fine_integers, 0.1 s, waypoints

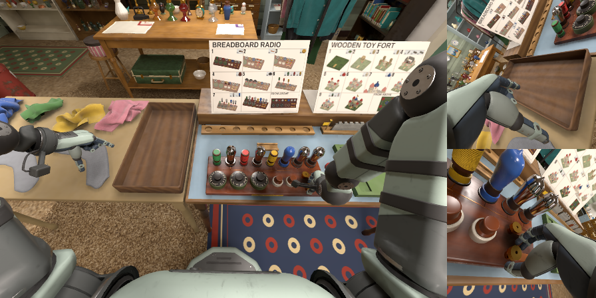R 390 -310 812, 0 0 -100, 87 -50 0, 34, tips 13 16 104, 20 62 105, 5 62 105, -9 34 54. L 402 387 975, 0 0 -100, -86 50 0, 61, tips 12 11 103, 13 -89 104, 5 -36 62, -9 -34 55. Base. Camera 126 10 1396, 59 0 -80, 2 -100 1
39000,-30985,81174,-27183,-15696,57,3355,1269,1603,10443,1980,6243,10542,523,6193,10520,-869,3395,5395,40189,38724,97541,-15655,27237,-84,6092,1235,1084,10311,1257,-8892,10381,492,-3644,6223,-867,-3366,5492,0,0,0

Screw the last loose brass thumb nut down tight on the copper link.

39200,-30981,81174,-23965,-20349,19,3431,1293,1614,10445,2050,6277,10540,522,6234,10531,-870,3402,5442,40223,38749,97494,-15538,27318,-135,6134,1240,1083,10315,1260,-8978,10365,494,-3645,6234,-870,-3368,5459,82,6,1
